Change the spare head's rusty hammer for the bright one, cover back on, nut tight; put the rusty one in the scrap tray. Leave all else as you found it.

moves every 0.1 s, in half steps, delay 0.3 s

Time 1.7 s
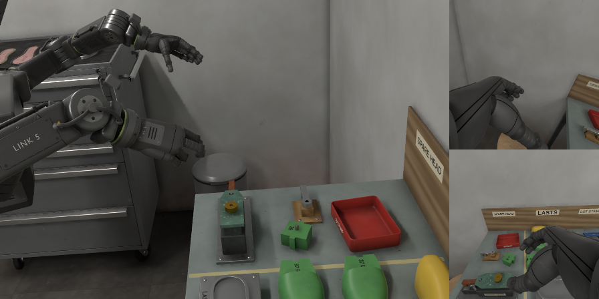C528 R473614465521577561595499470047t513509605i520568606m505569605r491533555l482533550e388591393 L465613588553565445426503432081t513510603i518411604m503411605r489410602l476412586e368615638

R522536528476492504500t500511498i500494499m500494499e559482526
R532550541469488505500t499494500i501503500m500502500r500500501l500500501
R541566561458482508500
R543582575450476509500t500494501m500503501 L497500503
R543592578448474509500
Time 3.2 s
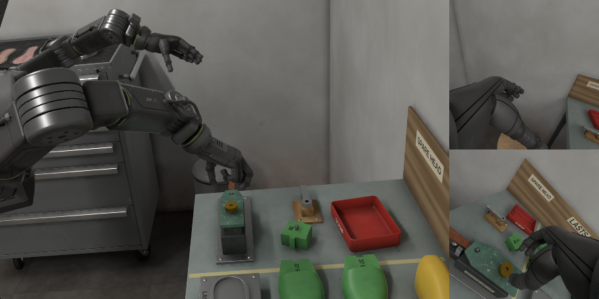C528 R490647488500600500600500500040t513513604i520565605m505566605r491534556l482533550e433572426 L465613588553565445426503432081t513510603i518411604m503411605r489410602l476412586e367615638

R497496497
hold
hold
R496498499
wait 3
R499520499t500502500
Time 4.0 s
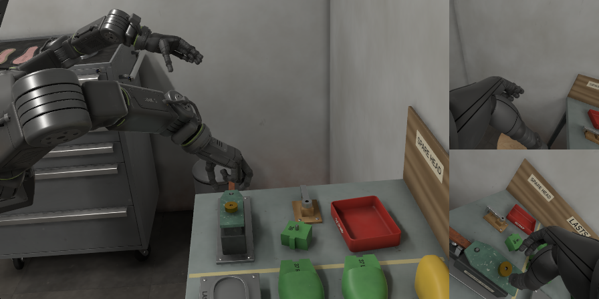C528 R490647487500600500600500500040t513513604i520565605m505566605r491534556l482533550e433572426 L465613588553565445426503432081t513510603i518411604m503411605r489410602l476412586e367615638

R499542499t501512499i499495500m500495499r500500499l501500499
R499558499t500503500i500498500m500498500r500500499l501500500
R500560500500502500500t500510498i499495499m500495499
R500550500t499496500i501500500m500499500r500500501
R499538499i500501500
Rm500501501
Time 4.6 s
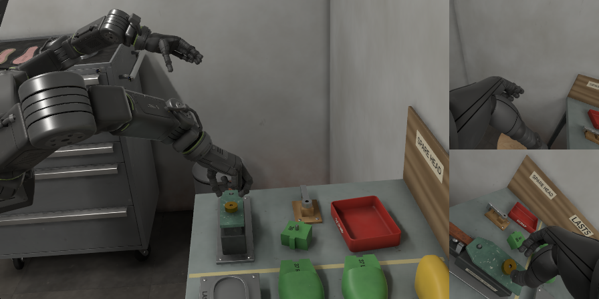C528 R490653487500600500600500500030t513520604i520562605m505563605r492534555l482533550e435574427 L465613588553565445426503432081t513510603i518411604m503411605r489410602l476412586e367615638

hold
R497502500
hold
hold
hold
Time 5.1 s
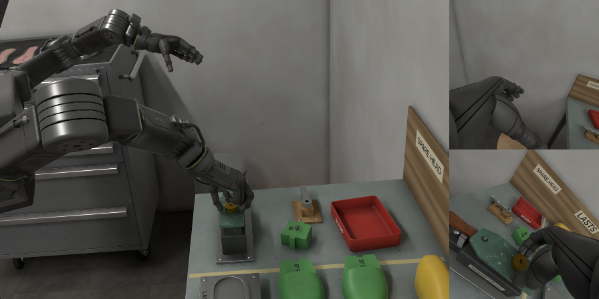C528 R491660487500600500600500499034t512516604i520563605m505563605r492534556l482533550e438577428 L465613588553565445426503432081t513510603i518411604m503411605r489410602l476412586e367615638

Rt500505500i500496500m500495499
hold
Ri500496500m500495500
Rt500504500i500496500m500496500
Rt500499500i500496500m500496500
Ri500496500m500495500
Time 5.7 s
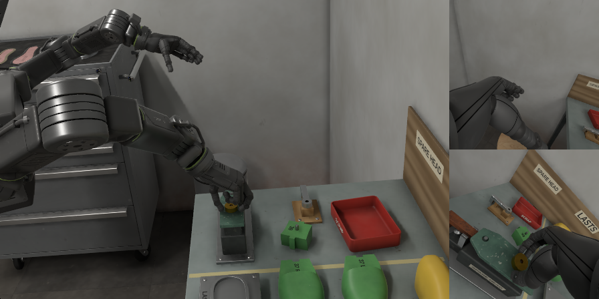C528 R490660487500600500600500499028t512519604i520560605m505559605r492534556l482533550e438577428 L465613588553565445426503432081t513510603i518411604m503411605r489410602l476412586e367615638

Ri500498500m500501500
Rt501510498i500497499m500497498r500500499l500500499
Rt502521495i499492498m500492497r500500497l500500498
Rt503527491i498488496m500488495
R499498499499484499500l501500498
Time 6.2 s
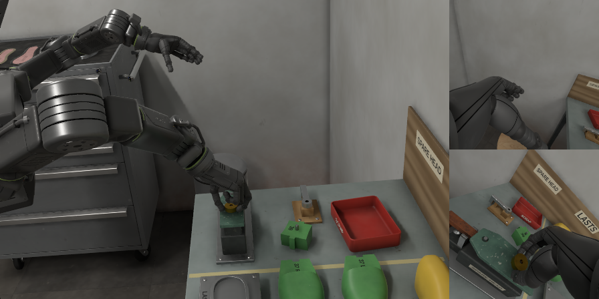C528 R491660487500600500600500499024t512519604i520556605m505555605r492534556l482533550e438577428 L465613588553565445426503432081t513510603i518411604m503411605r489410602l476412586e367615638

R500498500500454500500t503522493r500500498l501500498
R500498500500428500500t503517495i499490497m499491497r500500498
R497498500500414500500r500500498l500500498
R497500500500410500500t502519494r500500498l500500498
R497500500500410500500t502522492i499489496m500490496r500500498e487502484
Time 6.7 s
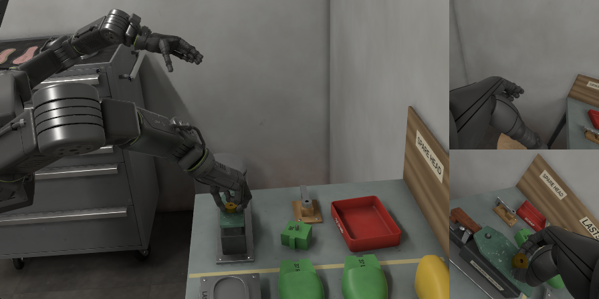C528 R490660487500600500599500514019t512523604i519555605m506554604r492534553l483533547e437578426 L465613588553565445426503432081t513510603i518411604m503411605r489410602l476412586e367615638

R499498501501424499500t502525491i498486496m500488495r500500498l500500498
R499498501503452497500r500500498
Rr500501498l500501499
Rl500501499
Rt502519494i499490497m499492497
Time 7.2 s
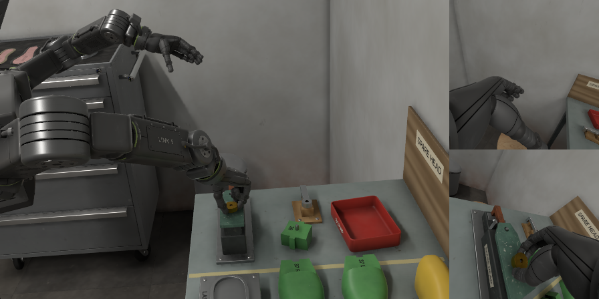C528 R491660487499600500573501568019t512523604i520555605m505554605r492533550l482533544e433579420 L465614588553565445426503432081t513510603i518411604m503411605r489410602l476412586e367615638

Rr500501499l500501499
Rt501517495i499492497m500493497
R497498500500514500500t500507498i499497499m500497499
R497496497500526500500t500499500i499500500m501500500r500499501l500499501
R503498480500526500500t500499500i500501500m500501500
R510498462t500498500i500501500m500501500
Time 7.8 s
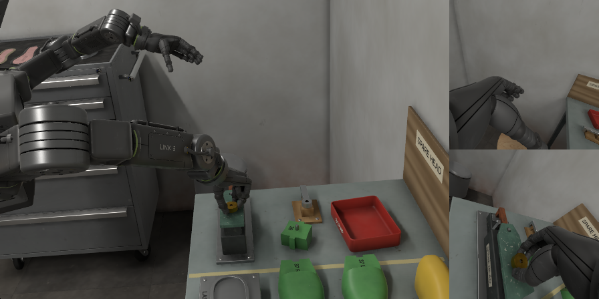C528 R491660487500600500569500572019t512523604i520555605m505554605r492535548l482535543e433582418 L465613588553565445426503432081t513510603i518411604m503411605r489410602l476412586e367615638

R503500452t500498500i500501500m500502500
R489500457t500495500i499502500m500505500
R483500483t500490500i499507499m500511500r500500502l501499503
R484498513i499508499m500510500r500501504
R477498537i500507499r500500504
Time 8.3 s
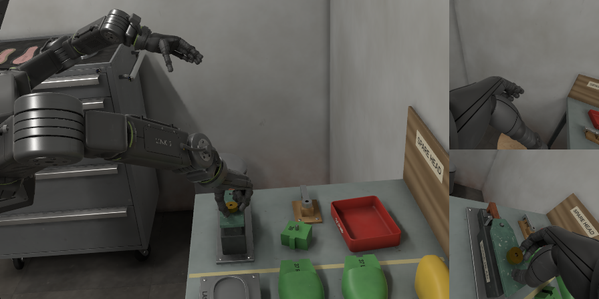C528 R492660483500600500578500563026t512520604i521562606m505556605r492534548l482534544e431579419 L465614589553565445426503432081t513510603i518411604m503411605r489410602l476412586e367615638

R467498549i501504499r500499503
R457498542r500499503l500500501
R457498525500500500500t501500500i501498500l500500501e500490508
R459498504500500500500i500497501l500500501
R463498488i500497501m501494499l500500501
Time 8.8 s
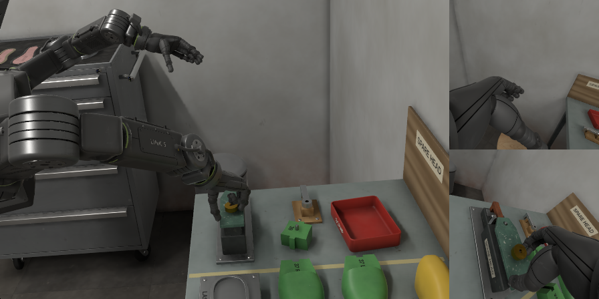C528 R488660485500600500578500562046t512511604i519572605m505568605r492534553l482533547e431578419 L465614588553565445426503432081t513510603i518411604m503411605r489410602l476412586e368615638

R473500476m500492499r499501501l500500501
R485500465m499490499l500500502
R506500455i500499500m498489498
R526500446m497490498
R541500451m495491499
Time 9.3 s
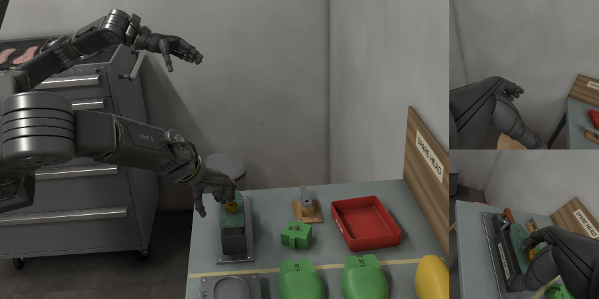C528 R481660487500600500578500563048t513511604i520568605m508574606r492533555l482533548e428577417 L465614589553565445426503432081t513510603i518411604m503411605r489410602l476412586e367615638

R546502469m496499501
R541502490i499504500m499503501
R537502509i499508501m500505501
R524500524i500510501m501505501
R511500534i501511501
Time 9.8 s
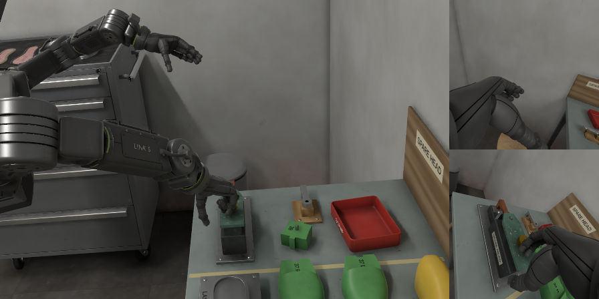C528 R484660478500600501578499563038t513511604i520561605m505562604r491534556l482533550e426577414 L465613588553565445426503432081t513510603i518411604m503411605r489410602l476412586e368615638

R490498544i502510500
R471498551m500501500
R459496544
R457498525i501497500
R459498504i500495500
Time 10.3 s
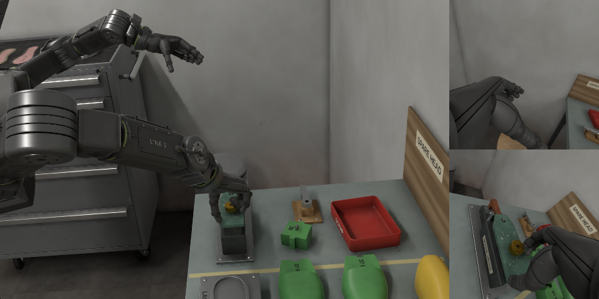C528 R490660482500600500578500562046t513511604i518571606m505567605r491534556l482533550e430576420 L465614588553565445426503432081t513510603i518411604m503411605r489410602l476412586e368615638

R463498488m501494499
R473498476i499497500m501492499e480500480
R485500465m500490499e479496484
R507500453m498489498e482492490
R526500446m498491498
